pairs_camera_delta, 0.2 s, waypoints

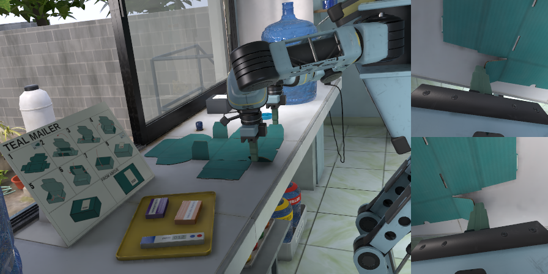R 283 -55 1597, 9 96 26, 35 -28 89, 0. L 159 66 1278, 13 93 35, 34 -37 86, 0. Base. Camera 524, -11 -94 -31

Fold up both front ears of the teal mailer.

R: position x=-10 y=-2 z=-27 rotation rx=-2.2 ry=+0.1 rz=+0.6 grip=+5 | L: position x=+7 y=-20 z=+19 rotation rx=+1.7 ry=+0.0 rz=-0.7
